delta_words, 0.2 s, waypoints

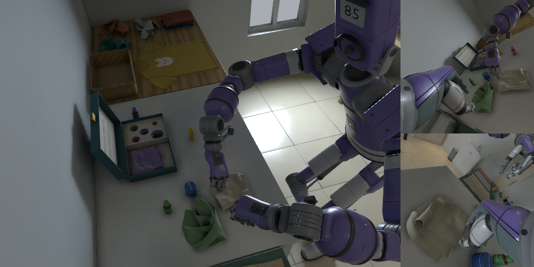R 15 924 627, -18 98 -9, 32 -3 -95, 19, tips 15 23 125, 15 71 126, 6 44 74, -10 40 66. L 83 778 414, -21 97 14, 79 26 -55, 14, tips 15 -27 124, 15 -67 125, 6 -44 74, -10 -40 66. Base. Camera 971, -3 72 69, 100 5 0

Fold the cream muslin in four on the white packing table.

R left 6 down 13 near 2 tipaway 0 open 1t500500500i500500500m500500500r500500500 L right 0 close 1t500500500i500500500m500500500r500500500 B500500500
